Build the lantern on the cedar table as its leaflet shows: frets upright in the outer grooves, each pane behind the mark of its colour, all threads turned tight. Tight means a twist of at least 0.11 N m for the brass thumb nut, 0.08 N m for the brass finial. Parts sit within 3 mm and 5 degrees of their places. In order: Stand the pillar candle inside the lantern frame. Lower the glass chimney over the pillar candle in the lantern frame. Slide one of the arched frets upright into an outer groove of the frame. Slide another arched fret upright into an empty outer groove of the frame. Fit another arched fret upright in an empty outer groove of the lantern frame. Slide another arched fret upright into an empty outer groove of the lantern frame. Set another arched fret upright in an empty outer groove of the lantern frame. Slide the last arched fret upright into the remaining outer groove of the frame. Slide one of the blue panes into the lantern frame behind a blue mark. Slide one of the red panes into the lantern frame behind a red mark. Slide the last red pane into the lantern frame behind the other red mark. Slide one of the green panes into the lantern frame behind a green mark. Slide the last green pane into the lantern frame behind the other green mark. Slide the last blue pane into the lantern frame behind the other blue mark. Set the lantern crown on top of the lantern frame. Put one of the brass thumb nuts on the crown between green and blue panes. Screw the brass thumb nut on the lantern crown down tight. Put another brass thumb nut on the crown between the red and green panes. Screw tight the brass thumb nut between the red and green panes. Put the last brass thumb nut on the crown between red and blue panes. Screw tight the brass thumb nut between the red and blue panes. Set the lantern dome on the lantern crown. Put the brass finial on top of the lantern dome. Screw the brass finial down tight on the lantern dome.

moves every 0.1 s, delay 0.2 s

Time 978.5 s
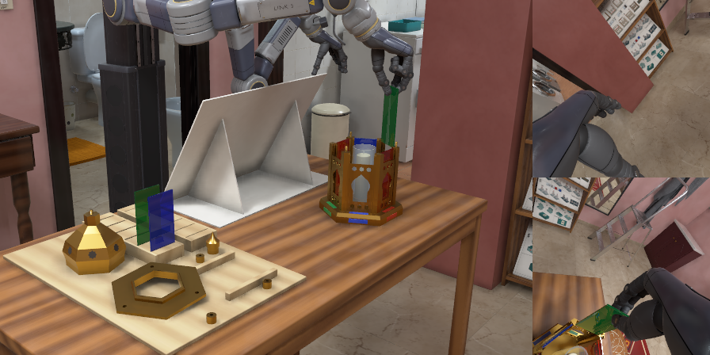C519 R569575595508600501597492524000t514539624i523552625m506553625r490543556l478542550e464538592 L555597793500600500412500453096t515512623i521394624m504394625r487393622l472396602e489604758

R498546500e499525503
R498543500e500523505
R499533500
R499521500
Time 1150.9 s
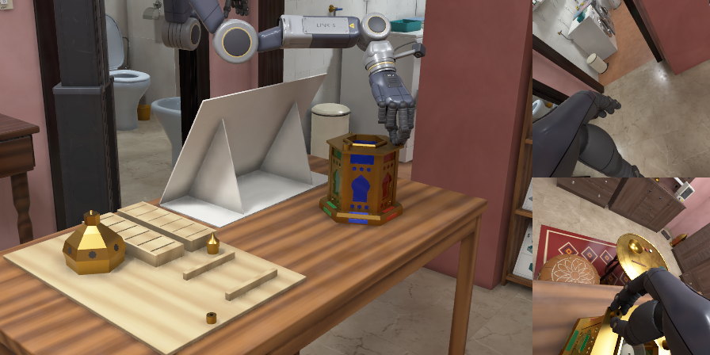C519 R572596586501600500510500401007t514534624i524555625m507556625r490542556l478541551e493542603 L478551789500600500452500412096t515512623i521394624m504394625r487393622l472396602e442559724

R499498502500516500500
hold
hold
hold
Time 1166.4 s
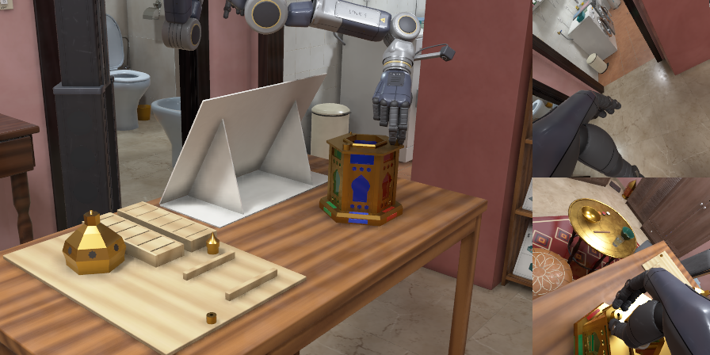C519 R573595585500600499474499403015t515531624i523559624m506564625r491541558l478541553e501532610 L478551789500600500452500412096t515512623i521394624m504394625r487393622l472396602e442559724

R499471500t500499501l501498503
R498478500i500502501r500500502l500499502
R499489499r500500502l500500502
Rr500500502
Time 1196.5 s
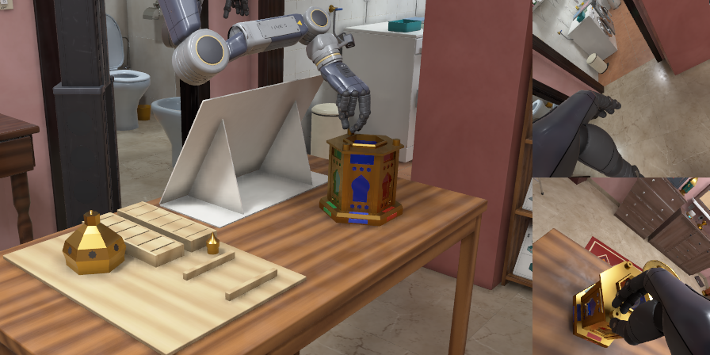C519 R551594606500600500581500442014t514532624i524562625m506561626r490543556l478542551e466553574 L478551789500600500452500412096t515512623i521394624m504394625r487393622l472396602e442559725

R498499499500443500500i500499500r500499504l500499503
R499500498501448500500i500501500r500497504l501497504e499475456
R499501498501453500500r500499506l501499505
R499500498501456500500m501500500r500500504
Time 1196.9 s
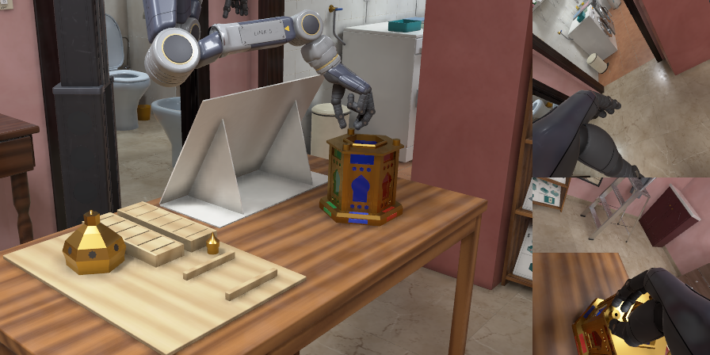C519 R550593606500600500598501521016t514531624i524562625m506563625r490541559l478540554e458548559 L478551789500600500452500412096t515512623i521394624m504394625r487393622l472396602e442559725

R499500498501457500500r500500504l500500503
R499499498501457500500
R500499499500455501500r500500502l500500502
R500498500500453501500r500500502l500500502
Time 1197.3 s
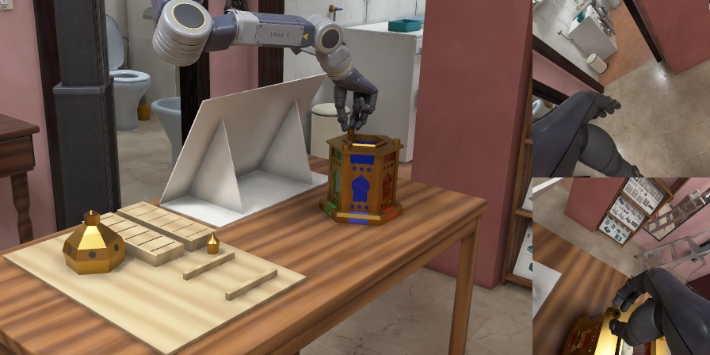C519 R550593605500600499565500576016t514531624i524563625m507563625r490540564l479539558e468534546 L478551789500600500452500412096t515512623i521394624m504394625r487393622l472396602e442559724

R500498501501450500500
R500499501501446500500
R500499500501443500500
R500498500501441500500e555475542
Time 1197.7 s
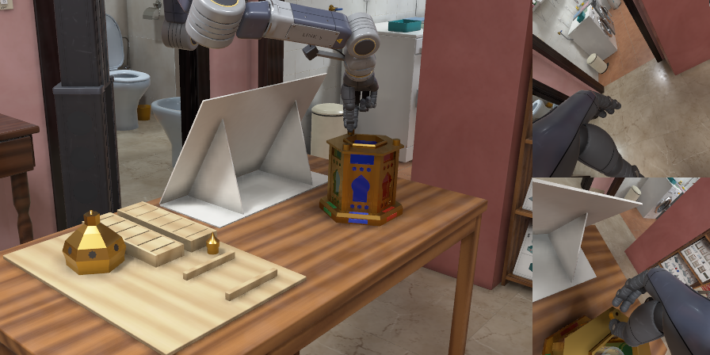C519 R550593605500600499496501600017t514531624i524563625m507563625r490540566l478539560e485528552 L478551789500600500452500412096t515512623i521394624m504394625r487393622l472396602e442559724

R500499501500441500500
R500500501499441500500
R499502500499449500500
R498504500499462500500
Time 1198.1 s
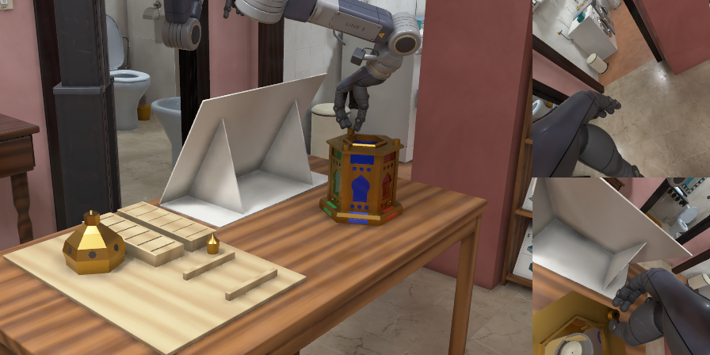C519 R551594605500600501420500560017t514531624i524563625m507563625r490540566l478539560e505518573 L478551789500600500452500412096t515512623i521394624m504394625r487393622l472396602e442559724

R498504499499476500500
R498502498499489500500
hold
hold
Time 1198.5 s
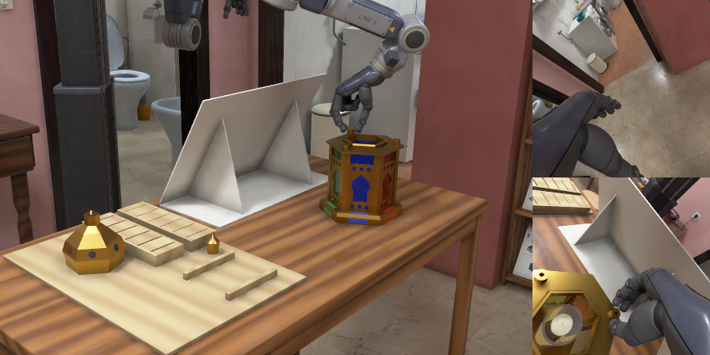C519 R550595606500600501403500525017t514531624i524563625m507563625r490540566l478539560e510517585 L478551790500600500452500412096t515512623i521394624m504394625r487393622l472396602e442559724

hold
Rt501505500i500496500m500495500
hold
Rt500505500i500496500m500494500
Rt500500499i500495500m500494500
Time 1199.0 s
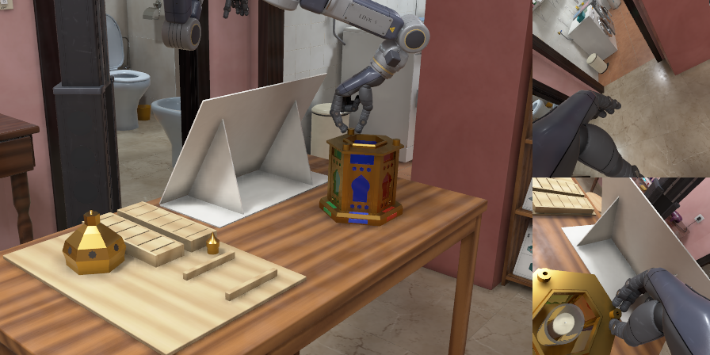C519 R551595605500600500403500525013t515533625i524561625m507560626r490540566l478539560e510516585 L478551789500600500452500412096t515512623i521394624m504394625r487393622l472396602e442559724

Rt500502499i500499500m500499499
Rt501507498i500498499m499498498r500500499l500500499
Rt501512497i499498498m499497497r500500497l501500497
Rt502514496i499496498m499495498
R498500499500508500500r500500497
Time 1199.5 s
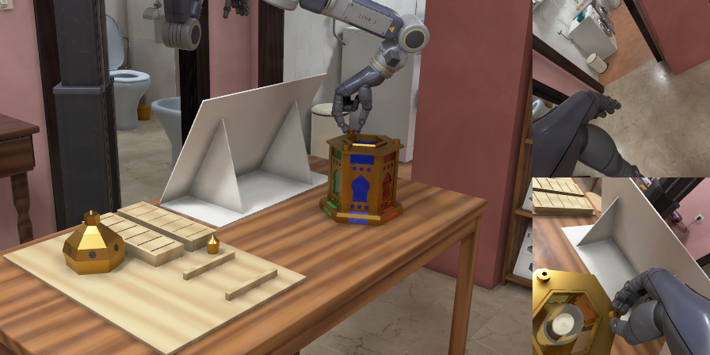C519 R550595605500600500403500525009t515534624i524559625m506557625r490540566l478539559e510517585 L478551789500600500452500412096t515512623i521394624m504394625r487393622l472396602e442559724

R498500499500523500500i499495499m500495498r500500497l501500497e493502481
R497500499500538500500t501511497
R497500498500548499500r500500497e476513450
R497500498501553499500r500500497l500500498
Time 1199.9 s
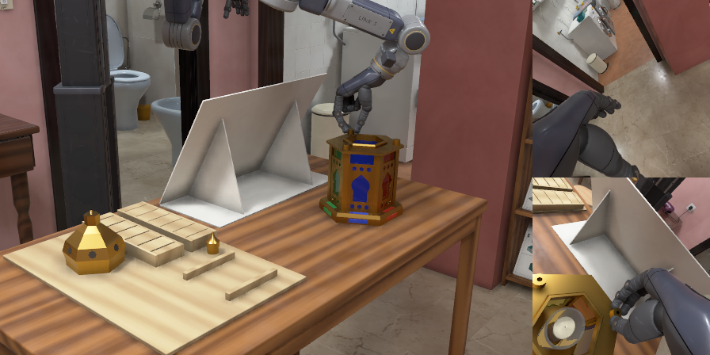C519 R551595605500600499412500547007t515536624i524559625m506557625r490540562l479539556e507518577 L478551790500600500452500412096t515512623i521394624m504394625r487393622l472396602e442559724

R497501499501555500500e457521451
R498501499501556500500r500501497l500501498
R498501499500555500500e449521466
R498501500500554500500
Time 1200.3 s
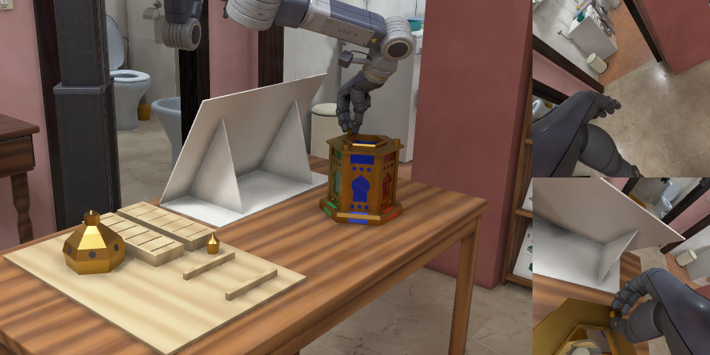C519 R551595605500600500471500596007t514536624i524558625m506557625r490540559l479539553e489526555 L478551789500600500452500412096t515512623i521394624m504394625r487393622l472396602e442559725

R497501500500551499500r499501499l500501499
R497501500500548499500e458522495
R498501501500546500500
R498501501500544500500t503510496i499495498m500494497r500501499l500501499e471524511
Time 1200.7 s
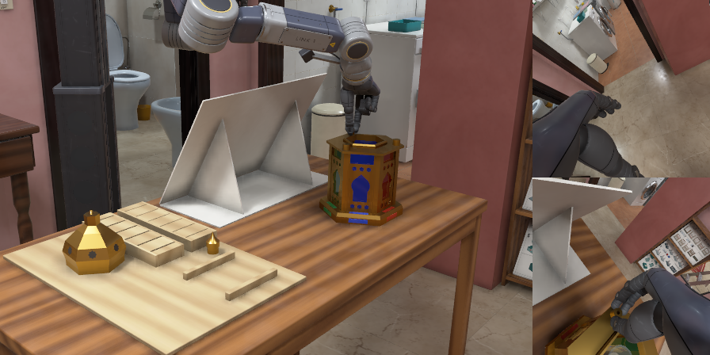C519 R550595605500600500547500588007t514536624i524558625m506558625r490541557l479541552e470535548 L478551789500600500452500412096t515512623i521394624m504394625r487393622l472396602e442559725

R498501501500544499500
R499500501500545499500
R499500502499547500500
R500500502499551500500
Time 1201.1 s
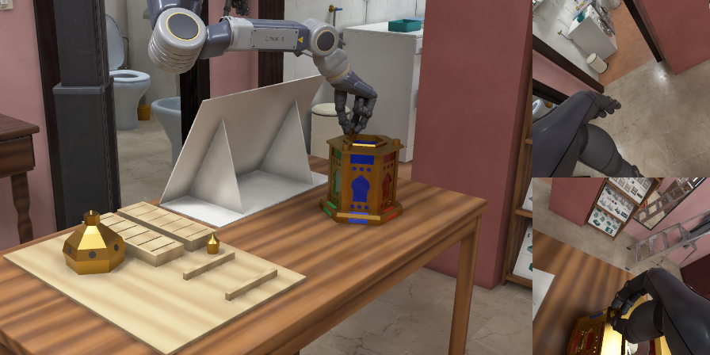C519 R550595605500600501592500540007t515536624i524558625m506557625r490542556l478542551e458547556 L478551789500600500452500412096t515512623i521394624m504394625r487393622l472396602e442559725

R500500501499554500500e509517541
R499500501499556500500
R500499501499553500500e537498522
R500499500499546499500
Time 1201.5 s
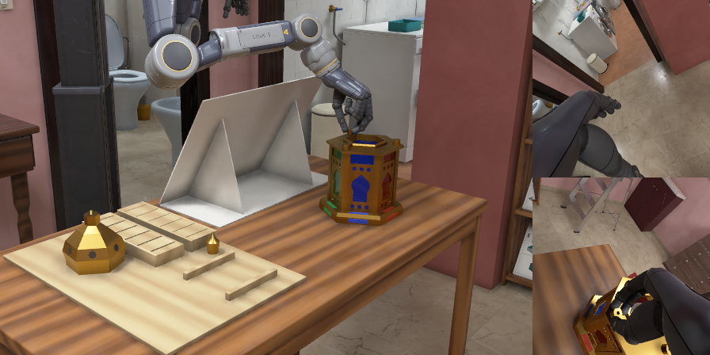C519 R550595605499600501593501464007t515535624i524558625m506557625r490542556l478542551e461555574 L478551789500600500452500412096t515512623i521394624m504394625r487393622l472396602e442559724

R500499500499534499500
R500499500499518500500
hold
hold
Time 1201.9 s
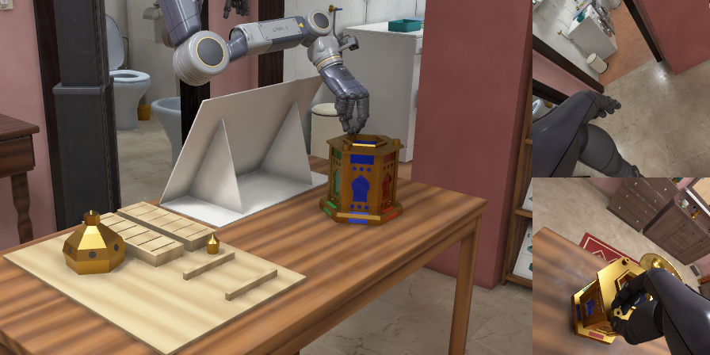C519 R550596605500600501557501418007t514535624i524558625m506557625r490542556l478542551e472553580 L478551789500600500452500412096t515512623i521394624m504394625r487393622l472396602e442559725

Rt502510498i499496499m500496499r500501500
R500498500499497500500t501504499i500498499m500498499
R500496500499490500500t500499500i500501500m500501500r500499500
R500495500500481500500t500498500i500502500m500502500r500499500e487502490
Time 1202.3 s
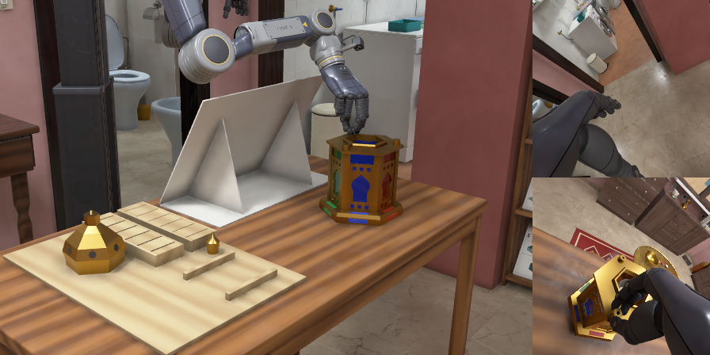C519 R550595605500600500556500417007t514535624i524558625m506557625r490543556l478542551e472553580 L478551789500600500452500412096t515512623i521394624m504394625r487393622l472396602e442559725

R499494499500465500500t500498500i500503500m500503500e473504483
R498495499500450500500i500502500e463505480
R497497499500443500500m500502500r500500501l500500501e465501476
R498499499500442500500t500499500i500501500m500502500r500500503l500498503
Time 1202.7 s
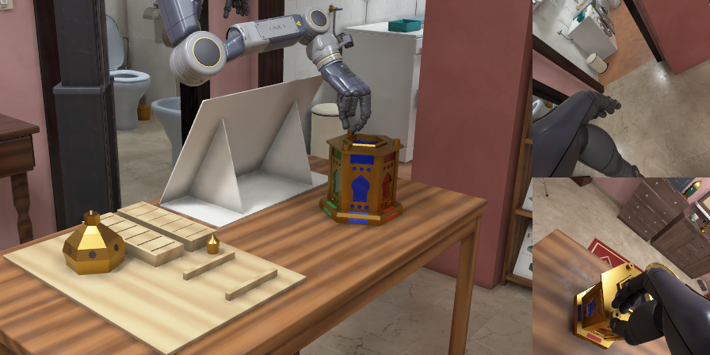C519 R551594605499600500584501445012t514533624i524560625m506560625r490542556l478542551e462555573 L478551789500600500452500412096t515512623i521394624m504394625r487393622l472396602e442559724

R499500499500446500500r500499503l501497504e495481460
R499500498501451500500t501498500i500502500r500499507l500499504
R499501498501453500500m500501500l500499503
R499500498501454500500l500500502
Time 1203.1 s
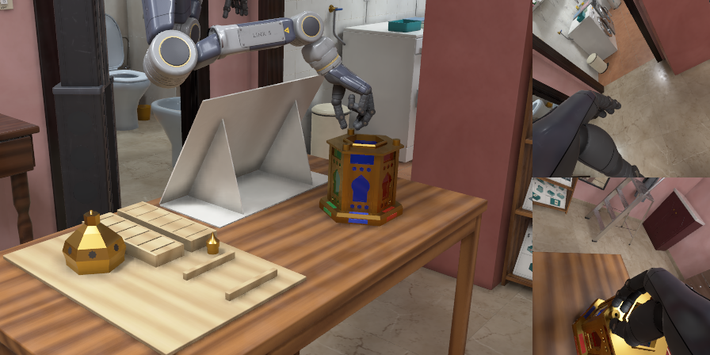C519 R550593606500600499597501525015t514532624i524561625m506562625r490541559l479539554e458548558 L478551789500600500452500412096t515512623i521394624m504394625r487393622l472396602e442559725

R499499498500455500500r500500502l500500502
R500499499500454501500r500500502l501500502
R500499500501452501500
R500498501501449500500l500500502
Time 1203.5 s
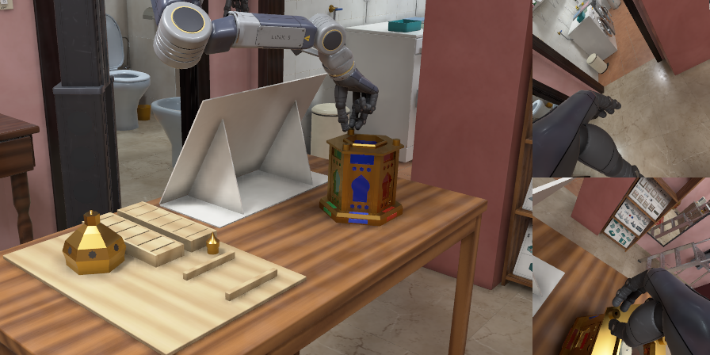C519 R550594605500600499559501580017t515531624i524563625m506563625r490541564l478539557e470535548 L478551789500600500452500412096t515512623i521394624m504394625r487393622l472396602e442559724

R500498500501445500500l500500502
R500499500501442500500
R500499501500441500500e556473540
R500499501500441500500
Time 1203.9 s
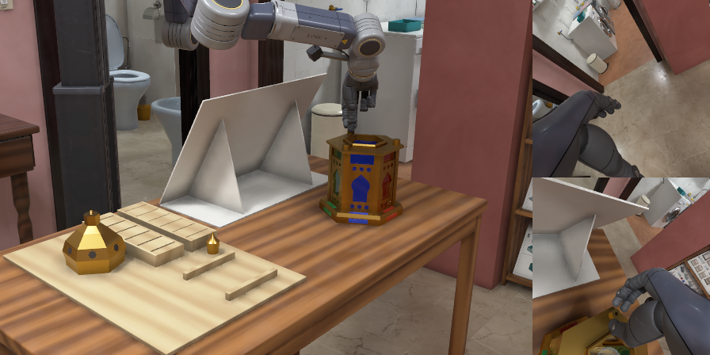C519 R550593605500600500485500599017t515531624i524563625m506563625r490541566l478539559e490527557 L478551789500600500452500412096t515512623i521394624m504394625r487393622l472396602e442559724

R500500500500441500500
R498502501499449500500
R498504500499462500500
R498504498499476500500
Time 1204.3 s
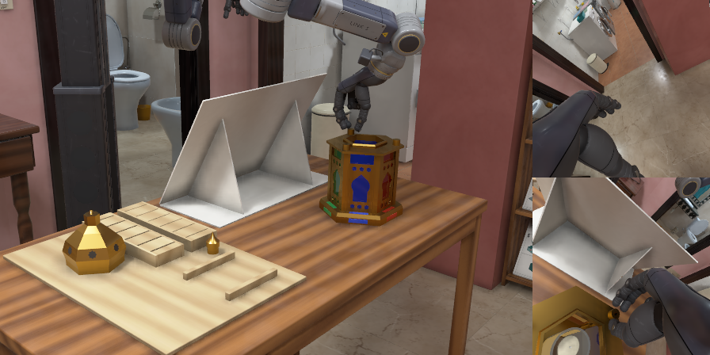C519 R551594605500600501415499552017t515531624i524563625m506563625r490541566l479539560e508518578 L478551789500600500452500412096t515512623i521394624m504394625r487393622l472396602e442559725

R498502498499489500500
hold
hold
hold
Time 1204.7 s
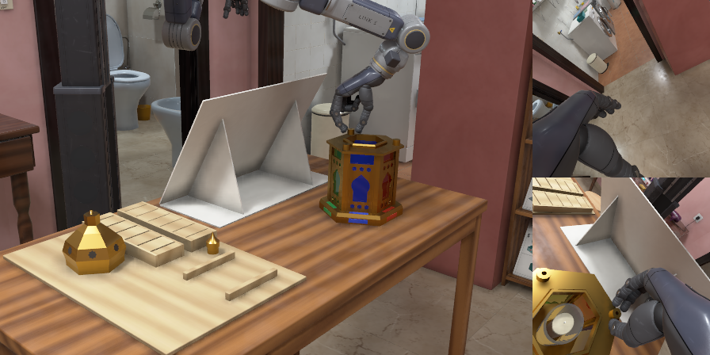C519 R551595605500600501403500525017t515531624i524563625m506563625r490541566l479539560e510517585 L478551789500600500452500412096t515512623i521394624m504394625r487393622l472396602e442559725

Rt500504500i500497500m500495500
hold
Rt500504500m500495500
Rt500504500i500497500m500495500
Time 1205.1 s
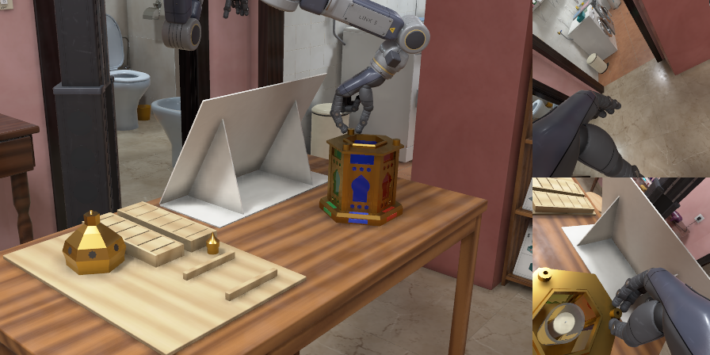C519 R551595605500600500403500525012t515533624i524561625m506559625r490541566l479539560e510517585 L478551789500600500452500412096t515512623i521394624m504394625r487393622l472396602e442559725

Rt500499500i500497501m500499500
Ri500498501
Rt500505498i499500499m500497498l500500499
Rt501510497i499498498m499495498r500500497l500500497
Rl501500497
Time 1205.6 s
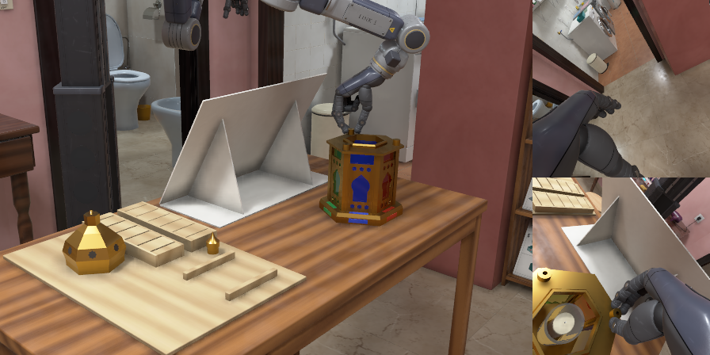C519 R551595605500600500403500525011t515533624i524559626m507558626r490541566l479539560e510517585 L478551789500600500452500412096t515512623i521394624m504394625r487393622l472396602e442559725

Rt501508498r500500497
R498499499500508500500m500496498r500500497l501501498
R498500499500523500500t500507498l501500498e493502481
R498500499500538500500r500500497l500500498
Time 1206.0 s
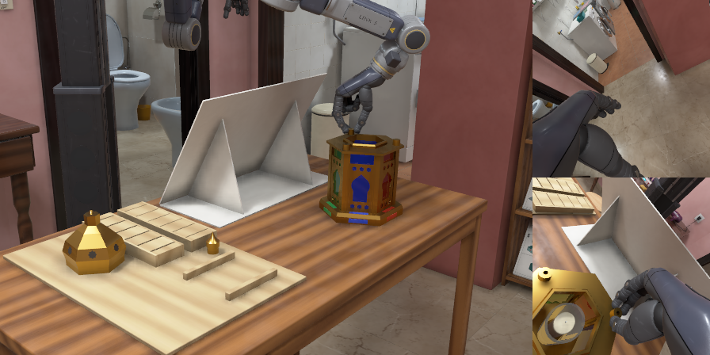C519 R551595605500600500403500526008t515535624i524559625m506557625r490541563l479539557e510517584 L478551789500600500452500412096t515512623i521394624m504394625r487393622l472396602e442559725

R498500498500548500500r500500497l500500498
R498500498501553499500t500508498i499497499m500496498l500500498e464519447
R497500499501555499500t501509497i499496499m500495498r500501497l500501498
R497500499500555500500t501510497m500494498l500501498e451523459
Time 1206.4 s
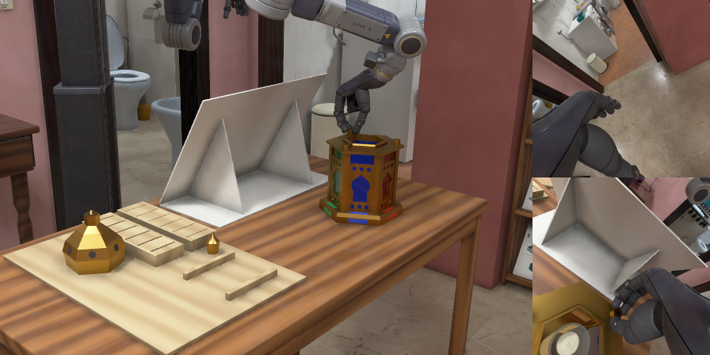C519 R551596605500600499435500576008t515535624i523559625m506557625r491540559l479540554e499523565 L478551789500600500452500412096t515512623i521394624m504394625r487393622l472396602e442559725

R498500499500555500500
R498501500500554500500r499501499l500501499e450520476
R498501500500551499500l500501499
R498501500500548499500
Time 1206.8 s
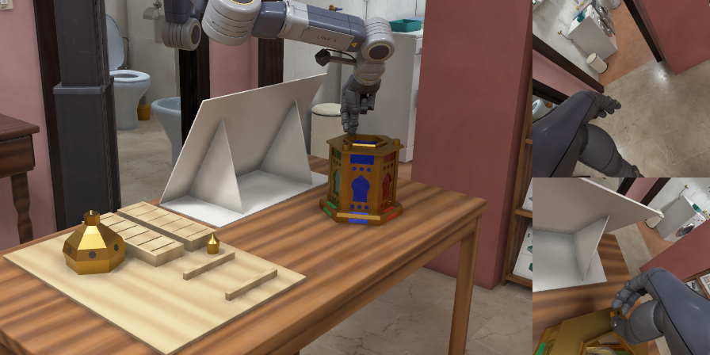C519 R551595605499600500512501599007t515536624i523559625m506557625r491541557l479541552e478532551 L478551789500600500452500412096t515512623i521394624m504394625r487393622l472396602e442559725

R498500500500545499500
R498500501500543500500
R498501501500543500500
R499500501500544499500
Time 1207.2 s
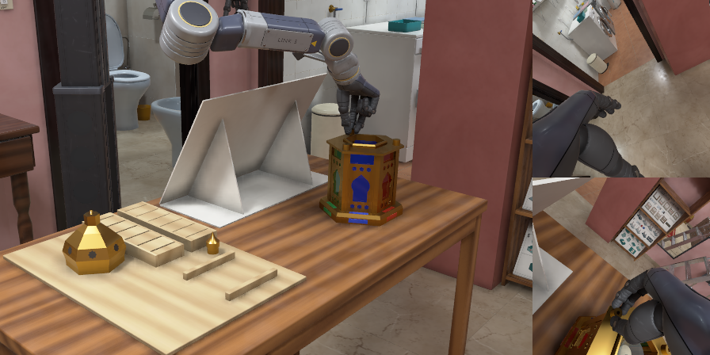C519 R550595605500600500574500568007t515536624i523559625m506557625r490542556l478542551e464540550 L478551789500600500452500412096t515512623i521394624m504394625r487393622l472396602e442559724

R499500501499546499500
R499500501499550500500e495528546
R500500501499554500500
R500500501499555500500e525508533
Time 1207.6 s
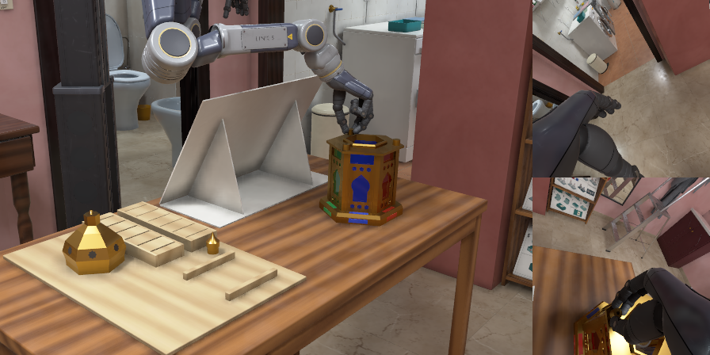C519 R550595605500600501600500506007t515535624i523559625m506557625r490542556l478542551e456553566 L478551789500600500452500412096t515512623i521394624m504394625r487393622l472396602e442559724

R500500500499553500500i500497499m499494497r500501499
R500499500499547500500
R500499500498536500500
R500499500498519500500
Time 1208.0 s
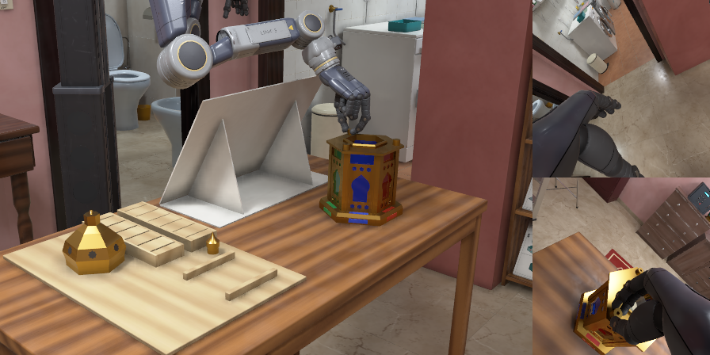C519 R550596605500600502574501433007t514535624i523559625m506557625r490542556l478542551e468554578 L478551789500600500452500412096t515512623i521394624m504394625r487393622l472396602e442559724

R499499500499506500500
hold
hold
Rt501507498i500499499m500496498
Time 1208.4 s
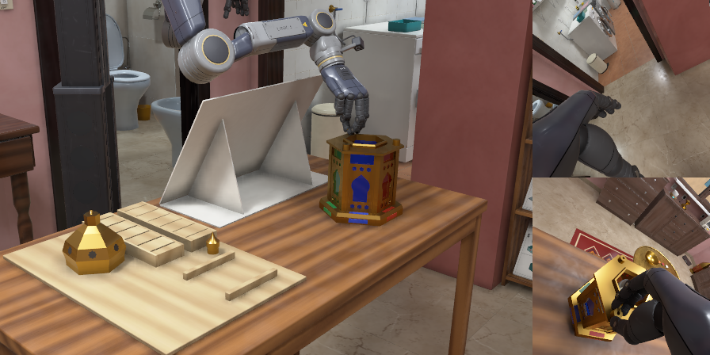C519 R550596605500600501555500417007t514535624i524558625m505557625r490543556l478542551e472553580 L478551789500600500452500412096t515512623i521394624m504394625r487393622l472396602e442559725

R500499500500497500500t500502500i500499500m500499500e502498496
R500496499500490500500t500499500i500501500m500501500
R499494499500482500500t500497500i500502500m500502500
R499495499500465500500i500503500m500503499
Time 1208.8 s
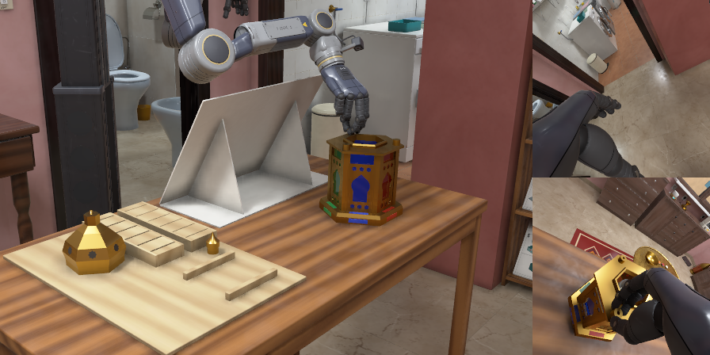C519 R550595605500600500558500419008t514534624i524558625m505557626r490543556l478542551e472553579 L478551789500600500452500412096t515512623i521394624m504394625r487393622l472396602e442559725

R498496499500450501500i500502500e463505480
R498497499500443500500t500499500m500503500r500499502l500499501e467499474
R498499499500442499500i500501500r500497503l501497503
R498500499500446499500t501499500m501502500r500498506l501498505e495481458
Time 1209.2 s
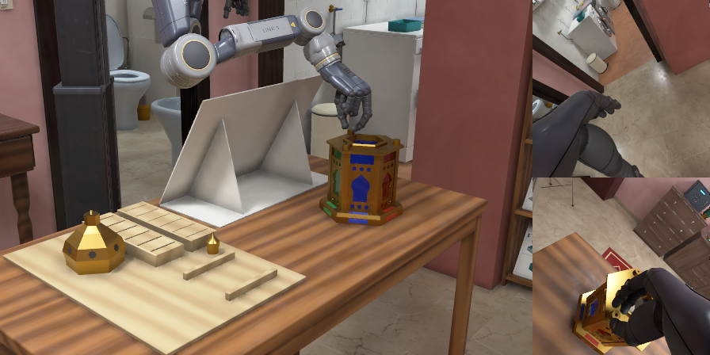C519 R550593605499600500593501464013t514532624i524561625m505560625r490543556l478542551e459554571 L478551789500600500452500412096t515512623i521394624m504394625r487393622l472396602e442559724

R499500499501450500500m501501500r500499504
R499501498501453501500i500501500l500500502
R499500498501455501500i500501501r500501504l500500502
R499499498500455500500
